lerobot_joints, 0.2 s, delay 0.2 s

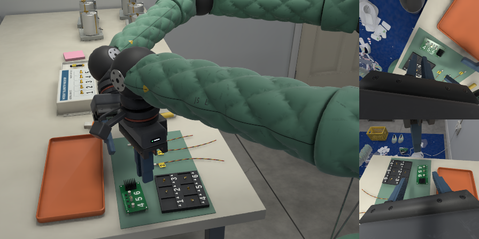R joints 92 45 -97 93 -44 51 -75, 842 -107 94, -3 80 -60, 98 15 15, 66. L joints 99 26 -99 90 99 -85 75, 833 5 101, -1 0 -100, 20 -98 -1, 13. Torso joints 530. Camera 959 600 571, -27 -82 -50, -95 32 0
{"right_j1.pos": 91.6, "right_j2.pos": 45.3, "right_j3.pos": -97.5, "right_j4.pos": 93.1, "right_j5.pos": -43.9, "right_j6.pos": 50.8, "right_j7.pos": -74.7, "right_grip.pos": 60, "left_j1.pos": 99.4, "left_j2.pos": 25.9, "left_j3.pos": -99.2, "left_j4.pos": 90.1, "left_j5.pos": 98.7, "left_j6.pos": -84.5, "left_j7.pos": 74.9, "left_grip.pos": 12, "t1.pos": 529.9}

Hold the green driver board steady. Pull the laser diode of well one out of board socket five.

{"right_j1.pos": 85.4, "right_j2.pos": 42.5, "right_j3.pos": -95.9, "right_j4.pos": 91.1, "right_j5.pos": -37.9, "right_j6.pos": 42.0, "right_j7.pos": -70.7, "right_grip.pos": 60, "left_j1.pos": 96.8, "left_j2.pos": 21.3, "left_j3.pos": -100.9, "left_j4.pos": 83.3, "left_j5.pos": 97.2, "left_j6.pos": -81.7, "left_j7.pos": 74.6, "left_grip.pos": 12, "t1.pos": 529.9}
